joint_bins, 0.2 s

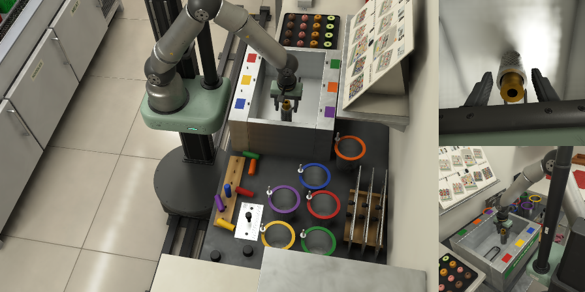R joints -82 29 12 115 -10 37 101, 23 459 121, 0 -1 -100, -1 -100 1, 58. Torso joints 464. Base. Camera 1207 606 1501, -56 -21 -80, -21 97 -11

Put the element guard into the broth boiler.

133 114 132 123 133 147 119 135 128 128 128 128
